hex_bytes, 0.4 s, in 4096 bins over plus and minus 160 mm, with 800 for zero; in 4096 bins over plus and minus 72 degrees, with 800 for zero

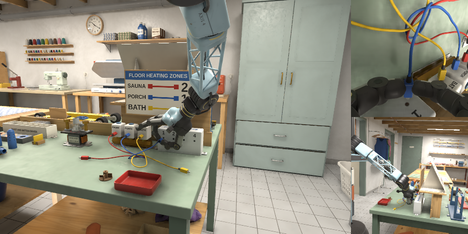R -63 271 853, -58 73 37, -71 -67 21, 6, tips 0 -17 156, 30 95 176, 0 13 159, -30 97 176. Camera 334, 0 20 98, 100 -1 0

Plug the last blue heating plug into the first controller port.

7C37FC80A8008017FFFFF800800800800800800800800800800800800
